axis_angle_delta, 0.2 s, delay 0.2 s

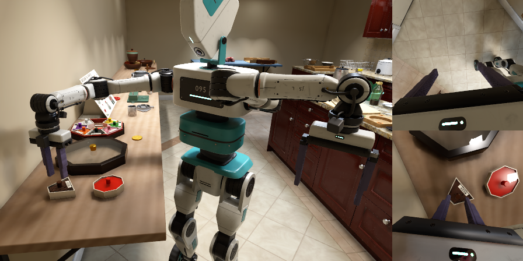R 579 -319 88, 0 0 -100, -34 94 0, 45. L 330 500 221, 0 0 -100, 0 -100 0, 128. Base. Camera 977 511 587, -78 -50 -37, -55 84 4

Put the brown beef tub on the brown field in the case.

right position: 0.0 0.0 -3.4; gripper: 1.3
left position: 0.0 0.0 0.0
base: 0.0 0.0 0.0
